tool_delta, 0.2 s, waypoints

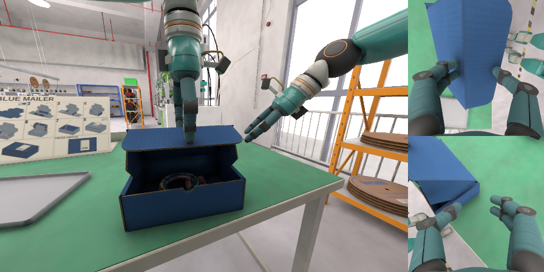R 133 89 373, -62 75 23, 37 1 93, 52, tips 0 -35 146, 12 33 147, -12 34 146. L -33 52 261, 0 100 3, 23 3 -97, 60, tips 0 39 145, 12 -38 147, -12 -38 146. Base. Head -9 14. Camera 239, 0 24 97, 100 0 0

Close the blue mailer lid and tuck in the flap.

R513518516508489512501t500499500i500500500m500500500 L501501502499500500499t500501500i500501500m500501501 B500500500
